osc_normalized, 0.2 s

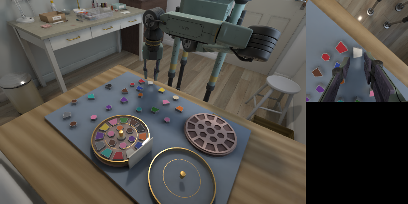R 482 -119 852, 0 0 -100, -54 84 0, 33. Base. Camera 1068 176 1257, -68 -32 -66, -47 88 7

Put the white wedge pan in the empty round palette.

[-0.005, 0.001, -0.014, -0.004, 0.002, 0.017, 0.46, 0.000, 0.000, 0.000]
